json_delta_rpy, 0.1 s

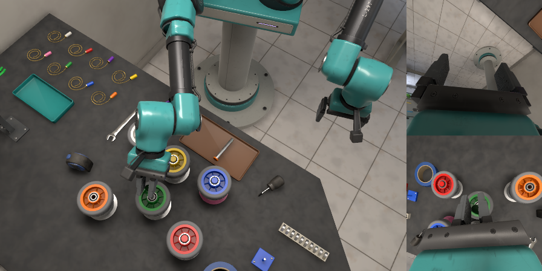R 970 -72 196, 67 3 -74, 5 -100 0, 17. L 642 374 199, 0 0 -100, 0 -100 0, 94. Camera 1170 122 1032, -41 -10 -91, -26 97 1

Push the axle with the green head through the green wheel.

{"right": {"position": {"x": -0.3, "y": -0.1, "z": -9.4}, "grip": 0.15}}
